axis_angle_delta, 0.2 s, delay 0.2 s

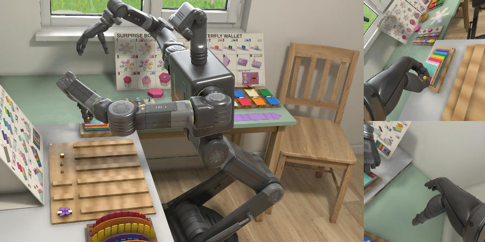R 368 -429 255, 0 0 -100, 100 0 0, 96, tips 15 -12 123, 21 106 124, 4 106 125, -13 107 122, -28 104 102. L 437 -172 73, 0 1 -100, 68 74 1, 7, tips 15 -36 125, 24 -59 125, 6 -58 125, -10 -41 56, -22 -42 52. Base. Camera 711 1493 1060, -33 -80 -50, -94 33 10

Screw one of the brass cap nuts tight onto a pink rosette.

right position: 0.0 0.0 0.0
left position: 0.0 -0.1 0.0; rotation: -0.01 0.00 -1.00 32.1; gripper: 0.0; thumb: -0.1 -1.1 -0.3; index: -0.1 0.5 -0.2; middle: 0.0 0.5 -0.2; ring: 0.0 -0.2 -0.1; little: 0.0 0.0 0.0
base: 0.0 0.0 0.0
